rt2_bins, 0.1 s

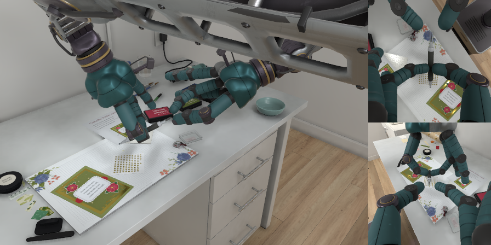R 740 -101 932, 52 75 -42, 82 -57 0, 28, tips 0 -29 232, 37 162 209, 0 27 235, -37 162 209. L 800 -18 878, -24 -34 -91, -82 58 0, 6, tips 0 21 208, 37 -132 229, 0 -13 210, -37 -132 229. Camera 176 467 1391, 59 -61 -52, -72 -70 0

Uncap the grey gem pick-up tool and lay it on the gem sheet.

0 128 128 128 128 128 128 220 128 128 128 128 128 128 128 128 128 128 128 128 128 128 128 128 128 128 255 128 128 128 128 128 128 128 128 128 128 128 128
